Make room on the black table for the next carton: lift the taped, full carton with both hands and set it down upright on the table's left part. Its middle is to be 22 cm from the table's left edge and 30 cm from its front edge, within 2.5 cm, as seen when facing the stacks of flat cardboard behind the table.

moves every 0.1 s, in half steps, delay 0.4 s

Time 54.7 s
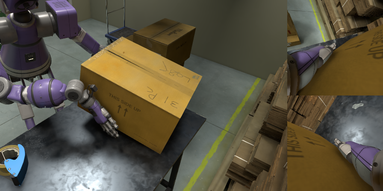C537 R483673442574538555515571431027t555604574i527642599m504648607r483640603e369645436 L508673493502538407435430470027t555396574i527356597m504352607r483360602e443672578

R519492536478514490500 L489498473508486479500
R520492536478514490500 L487496471508486479500
R519492539479514492500 L486496470505486482500
R519492539482516492500 L486494470504486483500
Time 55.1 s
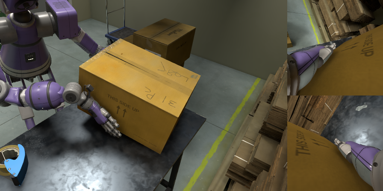C537 R484672441579531553524564427027t555604574i527642599m504648607r483640602e366648436 L509672492508531405427437474027t555396574i527356597m504352607r484360602e439673581

R519490539483516491500 L485494468502486485500
R522484542485514489500 L485490465501488486500
R522482545486512491500e522544553 L485488465499488487500
R523478546488512492500e526564579 L485484465499488490500
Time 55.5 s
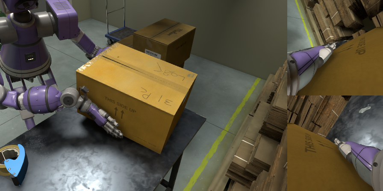C537 R484673441583523550533553422027t555604574i527642599m504648607r483640602e361652435 L509674493513525404418448476027t555396574i527356597m504352607r484360602e433675584

R529470552490510492500e536590626 L485484465499486490500
R523478546495512494500e546598669 L485482465499486493500
R519490542504514499500e549578667 L483486467499486496500
R516500545515516502500e544548638 L485486468497486497500
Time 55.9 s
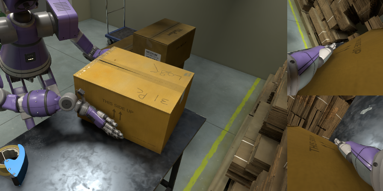C537 R484675441586517549538543418027t555604574i527642599m504648607r483640602e358657438 L509676493515520403412457477027t555396574i527356597m504352607r484360602e429676586

R518498546520512501500 L487484468499488496500
R516502545520510498500 L489494473497488497500
R515508540520508495500e516514545 L491502478497488500500
R514512533519508494500e510514534 L495512483500488503500
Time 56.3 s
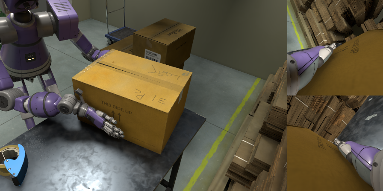C537 R484674440587516546541528413027t555604574i526642599m505648607r483640602e359672456 L508676493516516403410463479027t555396574i527356597m504352607r484360602e426676587

R513514529 L496514487
R513510526
R514508525506512492500
hold
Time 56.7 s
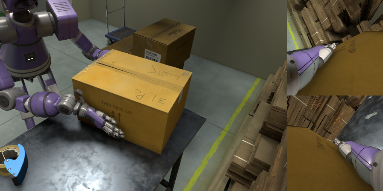C537 R484674441586515548542531415027t555604574i526642599m505648607r483640602e360673457 L508675492513511402408465484027t555396574i527356597m504352607r484360602e427675588

R513506523
hold
R507504510e504520540 L504504499
R496500496506514492500e493514520 L510502517
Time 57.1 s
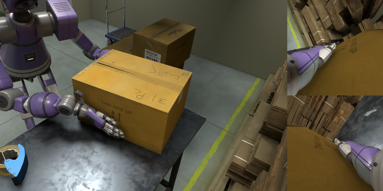C537 R483675441586515550543534416027t555604574i526642599m505648607r483640602e360672455 L507676492513513402409463483027t555396574i527356597m504352607r484360602e428674589

R475488469503514494500 L517490552500484497500
R452474444499514499500 L516474583
R429460437499510501500 L504456596500490500500
R423452448500506503500 L490448590501494501500
R425446462498502504500 L482444578e474442570
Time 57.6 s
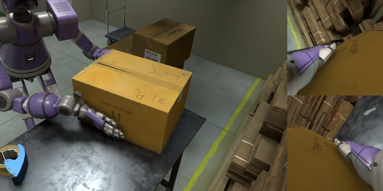C537 R483675441586512550543537417027t555604574i526642599m505648607r483640602e358672453 L508676494514513402409463482027t555396574i527356597m504352607r484360602e427674589

R435448476 L476450563503498500500e473446560
R451460488499500501500 L480462543e477462540
R469476493 L485474525e482476522
R487490498501500501500 L494488511e491488511
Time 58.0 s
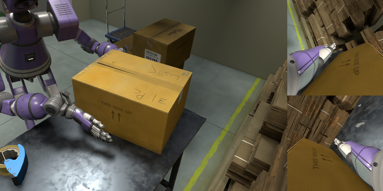C537 R471668430589514544537537415027t555604574i526642599m505648607r483640602e348673448 L510669511520514403410463476027t555396574i527356597m504352607r484360602e423667601

L498496504e497496503
R500500500
hold
hold
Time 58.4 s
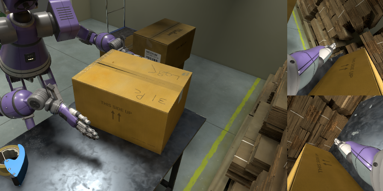C537 R460660426589515544536537414027t555604574i526642599m505648607r483640602e340672443 L505661521521515403411463475027t555396574i527356597m504352607r484360602e418658610

L500500500
hold
hold
hold
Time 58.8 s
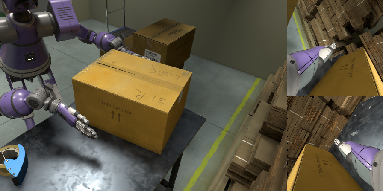C537 R460660426589515544536537414027t555604574i526642599m505648607r483640602e340672443 L505660521521515403410463475027t555396574i527356597m504352607r484360602e417658610

hold
hold
hold
hold
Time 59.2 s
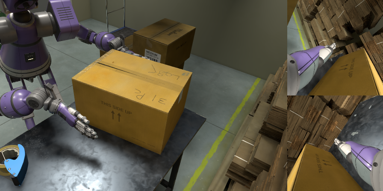C537 R460660426589515544536537414027t555604574i526642599m505648607r483640602e340672443 L505660521521515403410463475027t555396574i527356597m504352607r484360602e417658610

done
